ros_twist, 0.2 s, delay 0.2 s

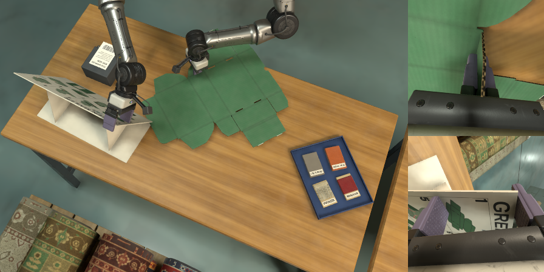R 783 -47 224, 70 -7 -71, 71 -7 70, 94. L 386 63 27, 4 0 -100, -63 -77 -2, 3. Base. Camera 1195 455 1449, -36 -16 -92, -39 92 -1

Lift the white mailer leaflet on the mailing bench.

right_twist: {linear: {x: 0.000, y: 0.000, z: 0.000}, angular: {x: 0.00, y: 0.00, z: 0.00}}
right_gripper: {position: 0.094}
left_twist: {linear: {x: -0.009, y: -0.039, z: -0.001}, angular: {x: 0.02, y: 0.00, z: 0.15}}
left_gripper: {position: 0.000}
cmd_vel: {linear: {x: 0.000, y: 0.000}, angular: {z: 0.00}}
